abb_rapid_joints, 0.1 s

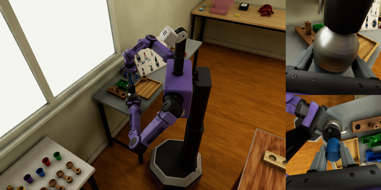R joints 105 47 95 121 -31 -122 -124, 391 -127 288, -1 -1 -100, 88 -48 0, 33. L joints 47 38 92 115 7 12 37, 394 -112 100, 28 -92 -26, -96 -29 0, 88. Torso joints 767. Base. Camera 74 1067 1253, 14 -72 -68, -99 -15 -5
T_ROB_R: MoveAbsJ [104.6,46.8,94.9,120.5,-30.8,-122.3,-123.8], vmax, fine, tool0;
T_ROB_R: g_MoveTo 32.7;
T_ROB_L: MoveAbsJ [47.3,37.7,92.1,115.0,7.4,11.5,37.2], vmax, fine, tool0;
T_ROB_L: g_MoveTo 88.4;
Set_torso [767.3];
Set_base [0.0,0.0,0.0];

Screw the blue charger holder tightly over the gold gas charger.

T_ROB_R: MoveAbsJ [104.2,47.1,95.1,121.3,-31.6,-121.6,-123.8], vmax, fine, tool0;
T_ROB_R: g_MoveTo 0.0;
T_ROB_L: MoveAbsJ [47.4,37.6,91.9,114.9,7.4,11.6,37.1], vmax, fine, tool0;
T_ROB_L: g_MoveTo 80.4;
Set_base [-0.1,0.0,0.0];
